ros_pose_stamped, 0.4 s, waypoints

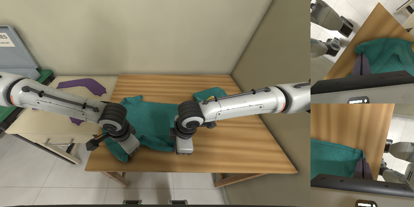R 336 -95 25, 0 0 -100, -100 4 0, 3. L 327 112 26, 0 0 -100, 69 72 0, 3. Base. Head 0 49. Camera 148 0 542, 66 0 -75, 0 -100 0
right_pose: {position: {x: 0.3358, y: -0.0948, z: 0.0247}, orientation: {x: -0.693, y: 0.721, z: 0.000, w: 0.001}}
right_gripper: {position: 0.0029}
left_pose: {position: {x: 0.3266, y: 0.1124, z: 0.0262}, orientation: {x: 0.373, y: 0.928, z: 0.002, w: 0.001}}
left_gripper: {position: 0.0034}
base: {forward: 0.0000, left: 0.0000, turn_left: 0.000}
head: {pan: 0.001, tilt: 0.851}

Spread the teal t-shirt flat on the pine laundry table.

right_pose: {position: {x: 0.3292, y: -0.0960, z: 0.0341}, orientation: {x: -0.693, y: 0.721, z: 0.004, w: -0.002}}
right_gripper: {position: 0.0043}
left_pose: {position: {x: 0.3193, y: 0.1206, z: 0.0390}, orientation: {x: 0.424, y: 0.905, z: 0.000, w: -0.002}}
left_gripper: {position: 0.0026}
